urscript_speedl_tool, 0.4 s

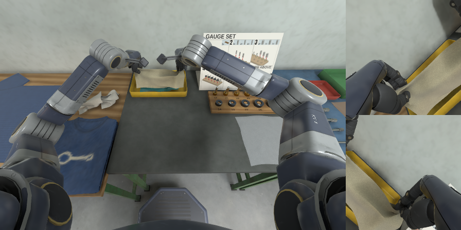R 33 380 531, 0 97 26, -19 -25 95, 0, tips 11 47 120, 22 48 125, 4 59 125, -13 47 122, -28 61 109. L -163 393 535, 0 97 26, -19 25 -95, 0, tips 17 -44 121, 21 -58 126, 5 -55 124, -13 -52 122, -27 -54 109. Base. Head 0 54. Camera 582, 0 82 58, 100 0 0

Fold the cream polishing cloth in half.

speedl(in_tool([0.002, 0.133, 0.037, -0.18, -0.05, 0.00]), a=5) # right
rq_move(255) # right
set_thumb([0.000, 0.000, 0.000]) # right
set_index([0.000, 0.000, 0.000]) # right
set_middle([0.000, 0.000, 0.000]) # right
set_ring([0.000, 0.000, 0.000]) # right
set_little([0.000, 0.000, 0.000]) # right
speedl(in_tool([-0.049, -0.123, 0.042, 0.18, -0.04, 0.00]), a=5) # left
rq_move(255) # left
set_thumb([0.000, 0.000, 0.000]) # left
set_index([0.000, 0.000, 0.000]) # left
set_middle([0.000, 0.000, 0.000]) # left
set_ring([0.000, 0.000, 0.000]) # left
set_little([0.000, 0.000, 0.000]) # left
set_base([0.000, 0.000, 0.000])
set_head([0.00, 0.00])
